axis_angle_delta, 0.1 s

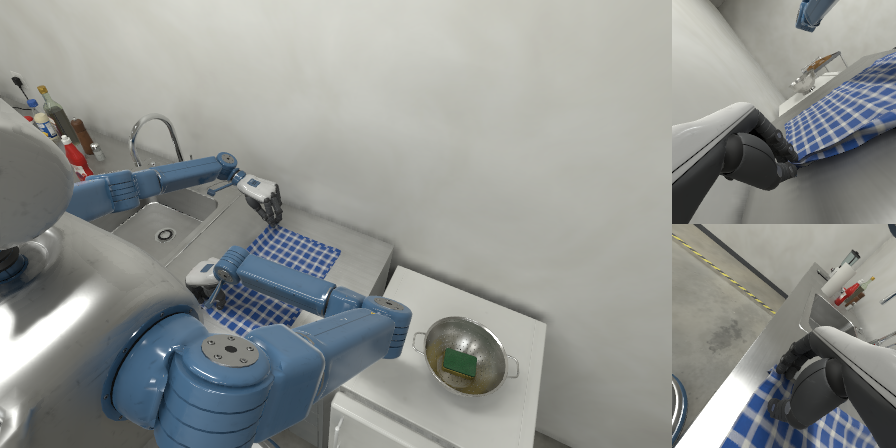R 419 191 88, 1 1 -100, 0 100 1, 47, tips 21 32 177, 33 100 178, 9 101 178, -14 57 92, -31 55 84. L 806 201 105, -1 -43 -90, 0 90 -43, 0, tips 22 -51 178, 36 -69 178, 12 -71 179, -14 -61 79, -31 -59 72. Camera -10 -437 1149, 63 29 -72, 45 -89 3

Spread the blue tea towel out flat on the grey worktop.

right position: 0.0 0.4 0.1; gripper: 4.7; thumb: 0.0 0.0 0.0; index: 0.0 0.0 0.0; middle: 0.0 0.0 0.0; ring: 0.0 0.0 0.2; little: 0.0 0.0 0.1
left position: 0.0 0.0 0.0; rotation: -0.80 0.53 0.27 0.1; thumb: 0.3 -3.9 -1.6; index: -0.7 1.5 -0.7; middle: -0.5 1.6 -0.9; ring: 0.0 0.0 0.0; little: 0.1 0.0 0.0
